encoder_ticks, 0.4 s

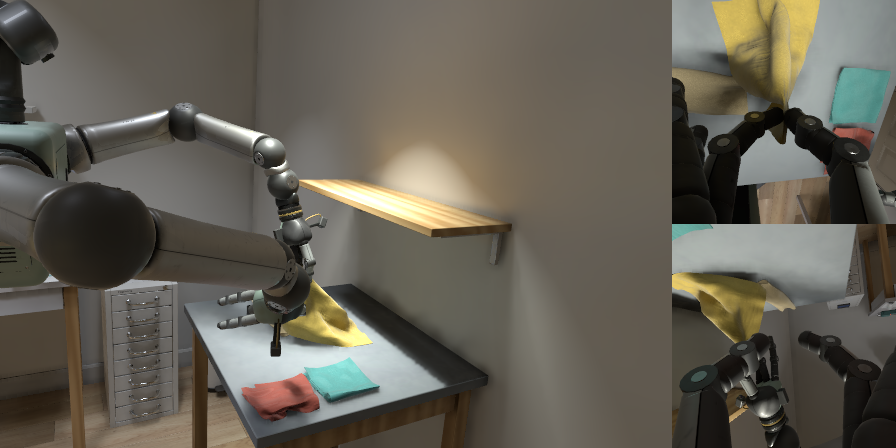R joints 106 71 -123 115 -23 26 -24, 512 -171 160, 19 80 -57, -97 23 1, 24, tips 0 -22 145, 23 101 131, 0 20 147, -23 103 129. L joints 109 15 -112 81 -59 12 -102, 651 10 168, 23 -21 -95, 10 -97 24, 0, tips 0 9 146, 23 -86 142, 0 -7 148, -23 -78 145. Torso joints 702. Base. Camera 227 -1034 560, 42 88 -22, 91 -41 7
3250,2856,646,3355,1792,2343,1778,24,0,-22,145,23,101,131,0,20,147,-23,103,129,3283,2217,774,2973,1381,2188,886,0,0,9,146,23,-86,142,0,-7,148,-23,-78,145,702,0,0,2048

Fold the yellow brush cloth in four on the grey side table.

3250,2856,646,3355,1792,2343,1778,24,0,-22,145,23,103,128,0,20,146,-23,103,129,3295,2216,823,2950,1314,2242,1018,0,0,-18,129,23,-86,142,0,34,118,-23,-78,145,702,0,0,2048
